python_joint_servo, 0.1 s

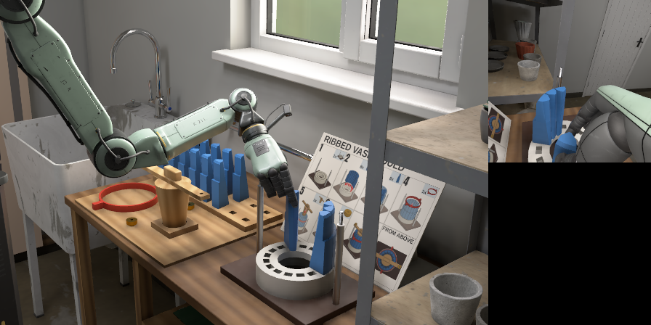R joints 29 20 89 -47 -100 108, 492 -418 198, 22 -36 -90, -79 -62 6, 13, tips 20 34 148, 21 77 150, 8 54 75, -13 52 67. Torso joints 738. Camera -701 -1155 814, 75 56 -35, 59 -80 0
arm.servo_j([0.502, 0.350, 1.556, -0.823, -1.742, 1.893])
arm.gripper.move(0.013)
arm.move_thumb(0.020, 0.034, 0.148)
arm.move_index(0.021, 0.077, 0.150)
arm.move_middle(0.008, 0.054, 0.075)
arm.move_ring(-0.013, 0.052, 0.067)
torso.move(0.738)

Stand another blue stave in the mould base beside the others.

arm.servo_j([0.503, 0.354, 1.580, -0.826, -1.761, 1.870])
arm.gripper.move(0.014)
arm.move_thumb(0.020, 0.032, 0.148)
arm.move_index(0.021, 0.078, 0.149)
